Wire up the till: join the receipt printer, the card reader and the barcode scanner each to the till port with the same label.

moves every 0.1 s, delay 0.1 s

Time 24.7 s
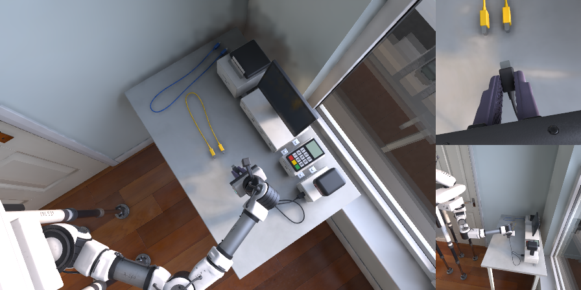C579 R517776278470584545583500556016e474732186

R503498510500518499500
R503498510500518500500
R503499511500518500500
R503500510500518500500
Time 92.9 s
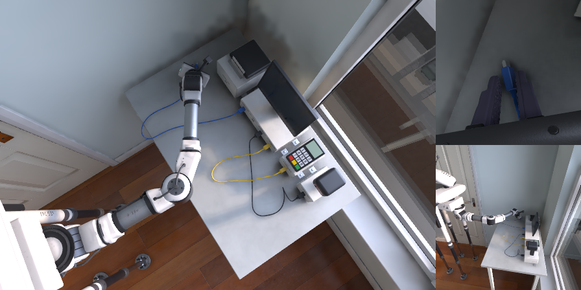C579 R477788386498576565589531467016e468739259

R498503501493500481500
R498504500494500482500
R499504500496500488500
R499504500498500496484
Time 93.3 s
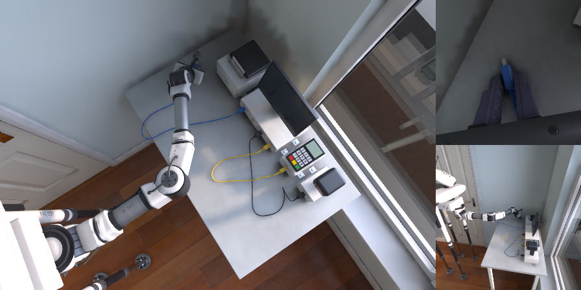C579 R476790386518580558594504465016e465731264

R499503500
R499502500
hold
hold
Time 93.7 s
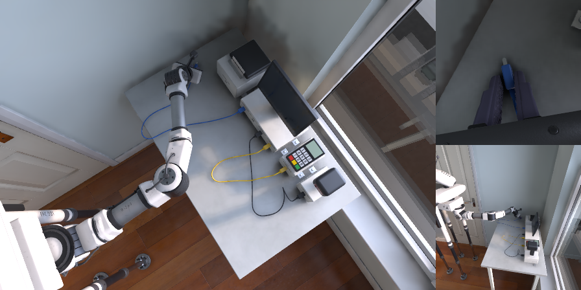C579 R476790386521580557594500465013e465730265

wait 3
R501501500500500500520
R500499500
hold
hold
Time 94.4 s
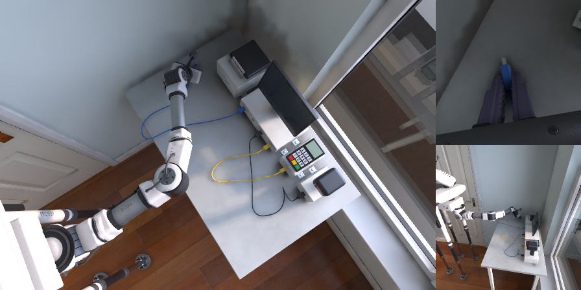C579 R476790386521580557594500465012e465730265

hold
hold
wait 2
R500490501
R500480502500500500507
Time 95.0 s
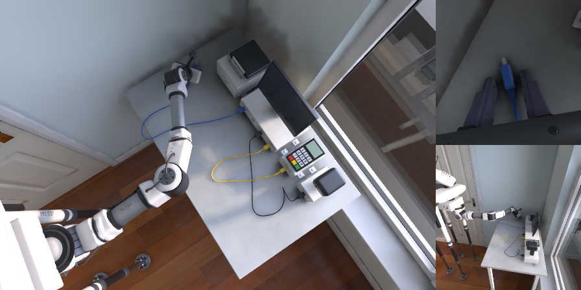C579 R476790386521580557594500465030e465730265

R499475505
R499476508500500500523
R499485510
R499494511
